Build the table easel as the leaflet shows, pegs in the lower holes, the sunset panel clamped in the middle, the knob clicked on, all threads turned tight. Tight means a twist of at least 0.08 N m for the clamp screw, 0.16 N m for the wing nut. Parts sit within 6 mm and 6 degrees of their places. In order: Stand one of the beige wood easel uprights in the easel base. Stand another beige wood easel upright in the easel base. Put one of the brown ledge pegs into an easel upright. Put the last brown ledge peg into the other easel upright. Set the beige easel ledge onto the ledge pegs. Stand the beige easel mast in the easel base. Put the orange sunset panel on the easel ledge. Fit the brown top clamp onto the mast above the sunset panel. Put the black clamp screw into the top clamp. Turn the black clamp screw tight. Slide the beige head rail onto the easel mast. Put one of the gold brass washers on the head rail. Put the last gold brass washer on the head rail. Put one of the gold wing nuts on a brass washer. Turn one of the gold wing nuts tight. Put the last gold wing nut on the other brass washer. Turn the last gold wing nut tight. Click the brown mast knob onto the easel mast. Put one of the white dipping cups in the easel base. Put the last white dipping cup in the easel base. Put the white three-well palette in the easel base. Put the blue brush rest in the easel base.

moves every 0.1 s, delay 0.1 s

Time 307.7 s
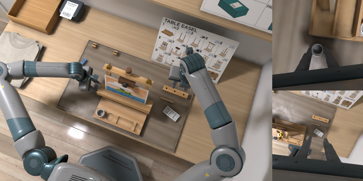C574 R549775331500600500597500476044e577720251 L443858356526597497491500400042e345769343

L489478494499502503500
L479469489497504506500
L468461478494507510500
L462456466491509513500
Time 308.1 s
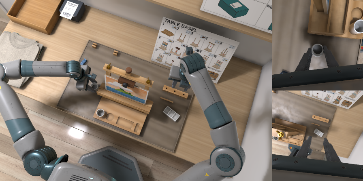C574 R549775331500600500597500476044e577720251 L439851354523597495488498401042e343766341

L468456452490511514500e501477495
L481460440489513515500e514474503
L501468432490513513500e530470511
L519476428491512510500
